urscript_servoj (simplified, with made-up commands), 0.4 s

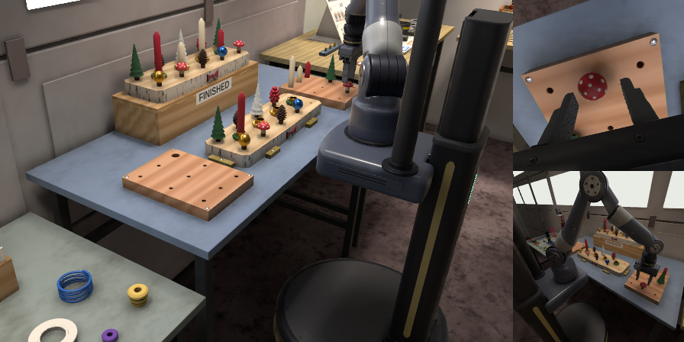R joints 60 43 85 0 53 -59, 294 -409 92, 0 1 -100, 2 100 1, 53. Torso joints 522. Base. Camera -281 1282 680, 42 -76 -49, -86 -50 4
servoj([1.0497, 0.7458, 1.4835, 0.0003, 0.9205, -1.0331])
rq_move(133)
set_torso([0.522])
set_base([0.000, 0.000, 0.0000])

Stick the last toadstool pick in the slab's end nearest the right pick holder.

servoj([1.0599, 0.8163, 1.4729, -0.0042, 0.8552, -1.0407])
set_base([0.000, 0.000, 0.0001])
